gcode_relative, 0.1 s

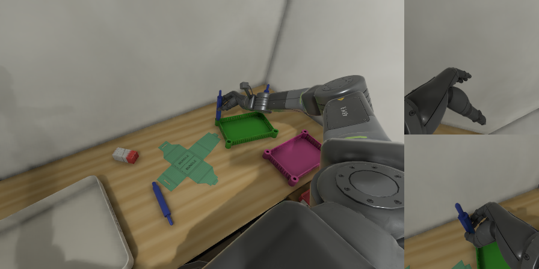R 567 -521 119, 50 59 -64, 76 -64 1, 17, tips 15 30 124, 21 62 126, 3 62 126, -13 55 121, -27 57 109. L 608 182 568, 14 -99 1, -99 -14 -5, 96, tips 15 12 123, 21 -106 124, 4 -106 125, -13 -107 122, -28 -104 102. Base. Head -36 48. Camera 57 -48 695, 54 -39 -75, -59 -81 0

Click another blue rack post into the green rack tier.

T1 G91 G1 X-0.1 Y0.4 Z-1.6 A0.0 B0.0 C0.0 S2.3
T1 M100 (thumb) 0.2 7.8 -3.5
T1 M100 (index) -0.2 -4.0 -2.0
T1 M100 (middle) 0.6 -2.3 -1.5
